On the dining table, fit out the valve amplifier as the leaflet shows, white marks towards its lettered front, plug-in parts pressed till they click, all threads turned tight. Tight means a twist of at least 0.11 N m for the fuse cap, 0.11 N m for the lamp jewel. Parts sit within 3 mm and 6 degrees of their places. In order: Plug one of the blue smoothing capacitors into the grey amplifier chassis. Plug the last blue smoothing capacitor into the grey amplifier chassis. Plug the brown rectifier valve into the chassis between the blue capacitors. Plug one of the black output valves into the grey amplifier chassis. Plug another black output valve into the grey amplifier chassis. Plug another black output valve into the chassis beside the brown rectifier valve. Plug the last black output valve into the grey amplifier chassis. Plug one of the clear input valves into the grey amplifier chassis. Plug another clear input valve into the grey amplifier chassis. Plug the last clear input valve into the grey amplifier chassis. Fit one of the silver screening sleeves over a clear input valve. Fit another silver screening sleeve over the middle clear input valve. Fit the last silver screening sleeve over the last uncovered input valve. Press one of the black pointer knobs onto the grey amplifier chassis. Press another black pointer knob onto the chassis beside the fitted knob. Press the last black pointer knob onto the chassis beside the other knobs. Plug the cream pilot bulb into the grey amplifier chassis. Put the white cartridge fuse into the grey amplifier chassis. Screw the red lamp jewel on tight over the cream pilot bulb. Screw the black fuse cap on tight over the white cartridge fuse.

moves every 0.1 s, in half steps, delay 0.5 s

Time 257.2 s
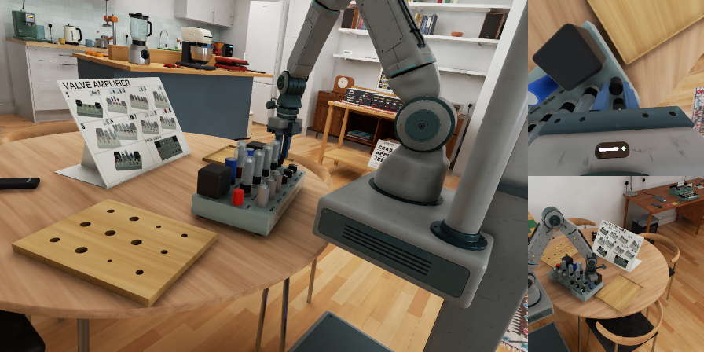C520 R526579498500600500579500561024e550448455

R502502503502600499500
R501502502502600499500
R501502502502600499500
R501500502500600500500
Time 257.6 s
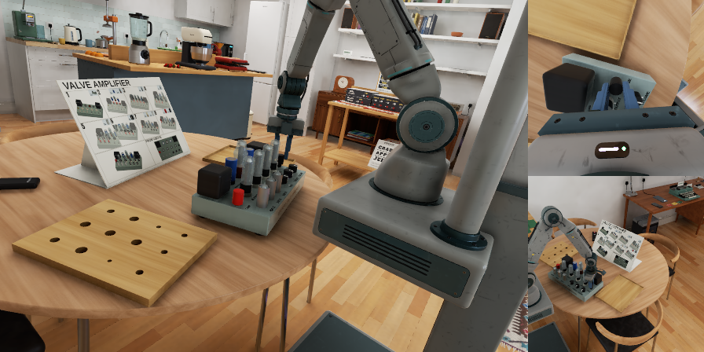C520 R526579498499600500599501485024e543450449

R501502502500600500500
R501502502502602499500
R501502502502602499500
R501500502502600499500
